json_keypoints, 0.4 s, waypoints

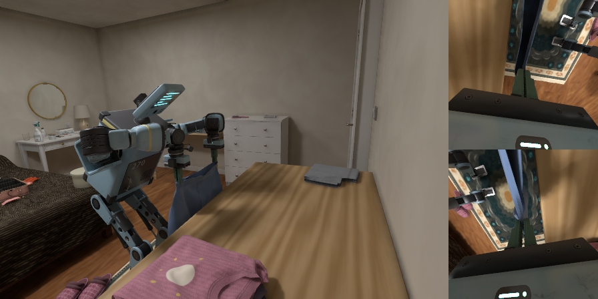R 469 -164 938, 0 1 -100, 100 1 0, 6. L 467 183 941, 0 0 -100, -100 -1 0, 2. Base. Camera 1138 -1019 1333, -44 87 -24, 90 44 -4
{"right": {"points": [469.0, -164.7, 1058.2, 456.1, -163.9, 938.2, 482.1, -163.8, 938.2]}, "left": {"points": [467.5, 183.0, 1060.9, 456.5, 182.5, 940.9, 478.3, 182.8, 940.9]}, "base": [0.0, 0.0, 0.000]}

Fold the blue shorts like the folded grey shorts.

{"right": {"points": [513.8, -166.6, 997.0, 503.8, -166.0, 877.0, 523.8, -165.8, 877.0]}, "left": {"points": [511.8, 185.1, 1000.6, 501.9, 185.4, 880.6, 522.5, 185.7, 880.7]}}
